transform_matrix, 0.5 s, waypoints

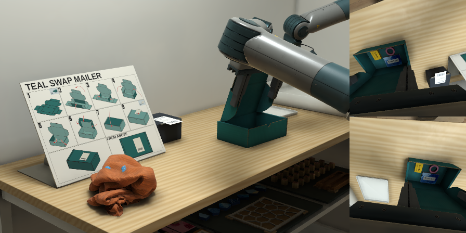R 655 -194 142, 32 -5 -95, 13 99 0, 2. L 686 0 143, 32 -5 -95, 19 98 2, 2. Base. Camera -262 1480 554, 61 -75 -26, -77 -63 1
right matrix: -0.938 0.134 0.320 0.655 0.125 0.991 -0.047 -0.194 -0.323 -0.005 -0.946 0.142; gripper: 0.002
left matrix: -0.928 0.191 0.321 0.686 0.186 0.982 -0.045 0.000 -0.323 0.018 -0.946 0.143; gripper: 0.002
base: 0.000 0.000 0.000

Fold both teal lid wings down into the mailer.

right matrix: -0.763 0.192 0.617 0.630 0.163 0.981 -0.103 -0.189 -0.625 0.022 -0.780 0.114; gripper: 0.014
left matrix: -0.763 0.140 0.631 0.660 0.093 0.990 -0.108 0.002 -0.640 -0.024 -0.768 0.111; gripper: 0.000
